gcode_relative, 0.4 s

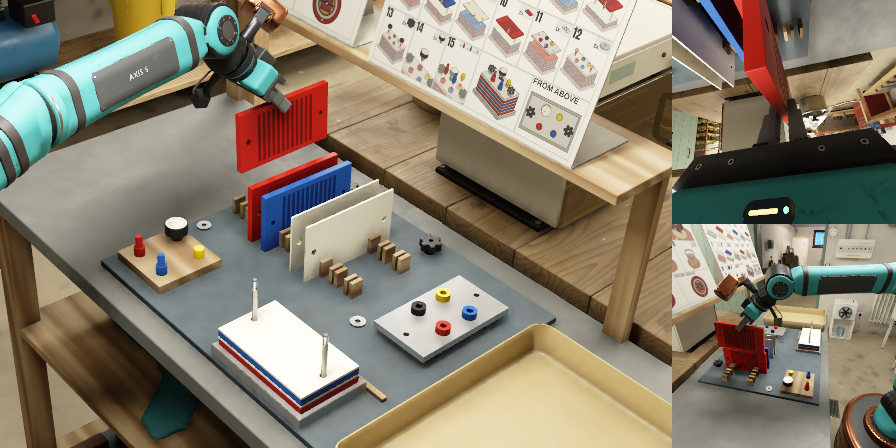R 818 134 247, 66 -6 -75, 5 100 -3, 12. Base. Camera -331 -1087 1146, 60 56 -56, 71 -71 5

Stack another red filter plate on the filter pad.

G91 G1 X-53.6 Y-60.6 Z24.3 A-18.4 B-13.9 C13.1 S0.0
